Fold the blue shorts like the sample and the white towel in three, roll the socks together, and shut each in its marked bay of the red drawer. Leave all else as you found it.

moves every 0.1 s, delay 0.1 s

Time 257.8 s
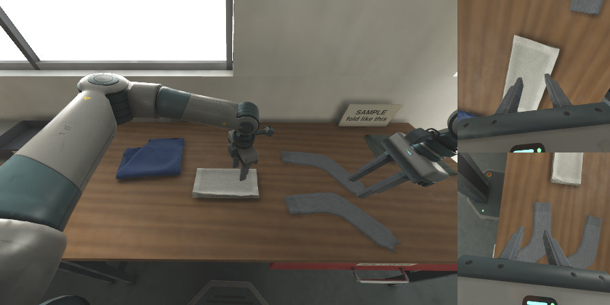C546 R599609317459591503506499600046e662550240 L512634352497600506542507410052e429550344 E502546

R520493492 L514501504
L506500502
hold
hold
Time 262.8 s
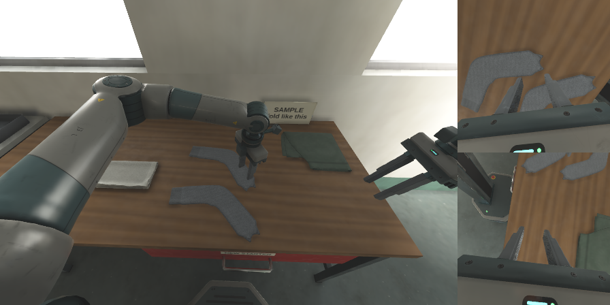C546 R603608316458591502505500600046e663551236 L515635353497600506544507411052e433551344 E502546

L513526505
L515535507
L514542506
L509545504
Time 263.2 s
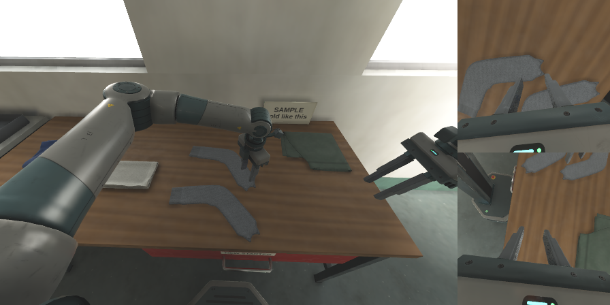C546 R603608316458591502505500600046e663551236 L519643355497600506544507411052e439558344 E502546

L504540502
L501531500
L500518499
L499508499
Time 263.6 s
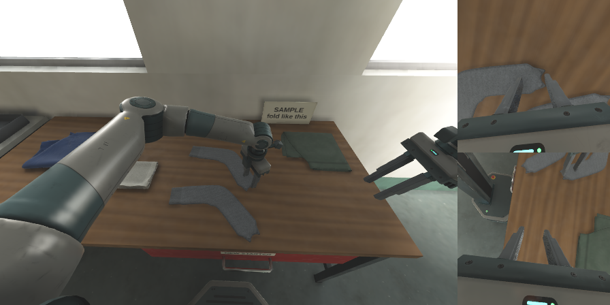C546 R603608316458591502505500600046e663551235 L520656356497600506544507411052e441566343 E502546

hold
L499500499
hold
hold
hold
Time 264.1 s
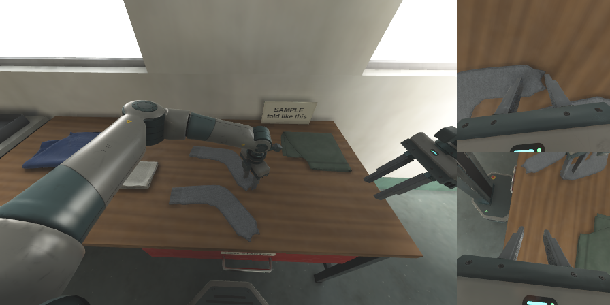C546 R603608316458591502505500600046e663551235 L520658356497600506544507411052e441566343 E502546

L499501499
L499502499
L499503499
R499499499 L499502500
L499502500
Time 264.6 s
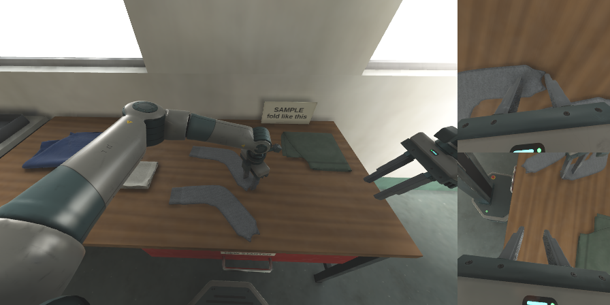C546 R603608316458591502505500600046e663551236 L520659356497600506544507411052e441567343 E502546

L499503500
L499503499
L499503499
L499503499
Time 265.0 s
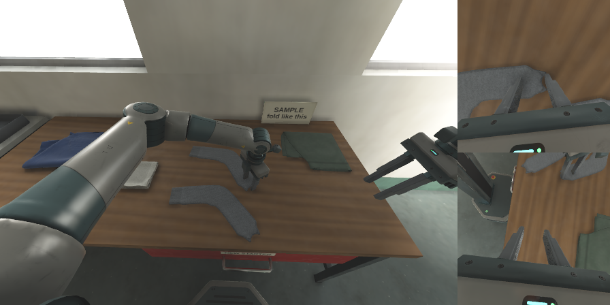C546 R603608316458591502505500600046e663551236 L521660357497600506544506411052e441568343 E502546

hold
L499502499
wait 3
L499501499
hold
hold
L499501499501500500490
L499502499501500500490
L499501499501500500490
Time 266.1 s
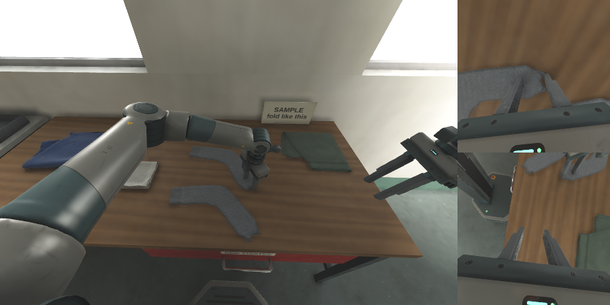C546 R603608316458591502505500600046e663551236 L521660356497600506544506411042e441568343 E502546

L498501499500500500490
L498501500500500500490
L498502500500500500490
L498502500501500501490
